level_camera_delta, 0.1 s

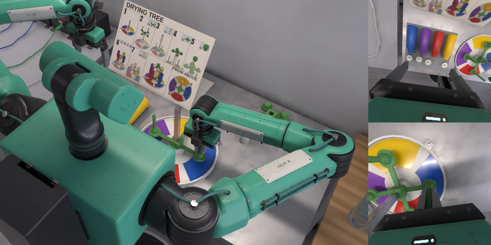R 94 1059 729, 0 100 0, 85 0 -53, 12. L -276 857 962, 2 100 0, 85 -1 -52, 110. Base. Camera 1141, 3 78 63, 100 -4 0

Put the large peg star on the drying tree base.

R500500500500499500530 L500500500
